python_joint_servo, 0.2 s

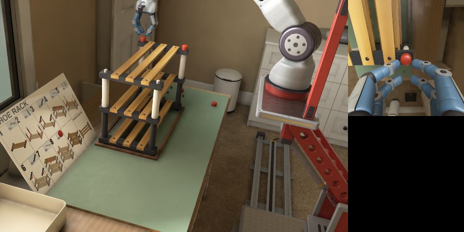R joints 18 47 71 -1 62 -18, 826 -213 367, 0 -1 -100, 100 0 0, 22, tips 18 -18 147, 18 20 147, -18 16 146, -18 -15 146. Torso joints 573. Base. Camera 331 1356 855, 17 -86 -49, -96 -25 11
arm.servo_j([0.310, 0.827, 1.239, -0.013, 1.075, -0.307])
arm.gripper.move(0.022)
arm.move_thumb(0.018, -0.018, 0.147)
arm.move_index(0.018, 0.020, 0.147)
arm.move_middle(-0.018, 0.016, 0.146)
arm.move_ring(-0.018, -0.015, 0.146)
torso.move(0.573)
base.move(0.000, 0.000, 0.000)

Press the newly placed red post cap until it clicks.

arm.servo_j([0.311, 0.825, 1.238, -0.013, 1.079, -0.307])
arm.gripper.move(0.013)
arm.move_thumb(0.018, -0.013, 0.147)
arm.move_index(0.018, 0.015, 0.147)
arm.move_middle(-0.018, 0.012, 0.146)
arm.move_ring(-0.018, -0.011, 0.146)
